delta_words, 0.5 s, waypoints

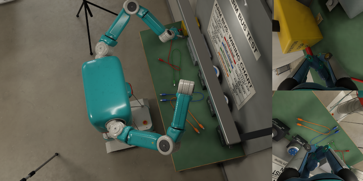R 97 1299 413, 0 100 0, -21 0 98, 20, tips 0 8 111, -17 0 76, 0 41 123, 12 0 97. L 114 1553 1018, 44 72 54, 44 35 -82, 4, tips 0 -7 111, -17 0 76, 0 -24 123, 12 0 97. Base. Camera 1577, -12 93 35, 99 12 0

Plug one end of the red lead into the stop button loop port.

R right 0 tipaway 0 close 14t500514482i500500504m500501501r502500501 L right 6 down 1 away 2 close 3t500489487i500500503m500501500r502500500 B501500500
